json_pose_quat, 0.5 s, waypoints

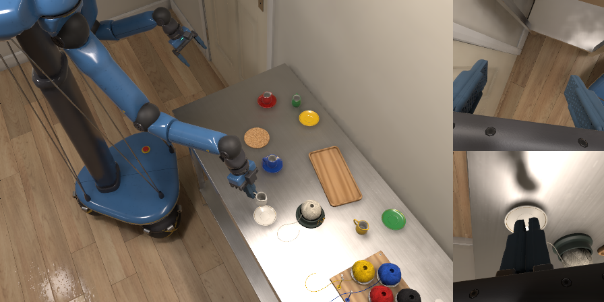R 551 -579 88, 24 -25 -94, 72 69 0, 4. L 431 129 91, 48 -16 -87, -80 -49 -35, 94. Base. Camera 443 -1333 1441, 3 57 -82, 99 -14 -6
{"right": {"position": [0.551, -0.579, 0.088], "rotation": [0.164, 0.384, 0.906, -0.070], "gripper": 0.004}, "left": {"position": [0.431, 0.129, 0.091], "rotation": [0.059, -0.825, 0.502, -0.253], "gripper": 0.094}, "base": [0.000, 0.000, 0.000]}

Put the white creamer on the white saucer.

{"right": {"position": [0.558, -0.605, 0.067], "rotation": [0.167, 0.330, 0.927, -0.062], "gripper": 0.000}}
